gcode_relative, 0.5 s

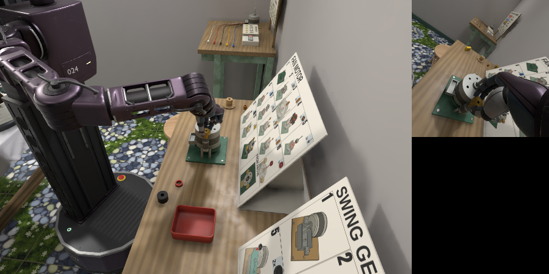R 555 17 120, -2 -1 -100, -4 100 -1, 18, tips 13 23 104, 20 53 105, 5 55 105, -8 35 50, -18 34 46. Base. Camera 825 -517 578, -35 69 -63, 89 45 0

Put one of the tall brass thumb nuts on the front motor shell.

G91 G1 X-0.4 Y0.1 Z-7.4 A0.0 B0.0 C0.0 S3.7
M100 (thumb) -0.7 -2.3 0.5
M100 (index) -0.8 1.2 0.3
M100 (middle) 0.0 1.0 1.0
M100 (ring) 0.1 0.2 1.0
M100 (little) 0.2 -1.1 1.2
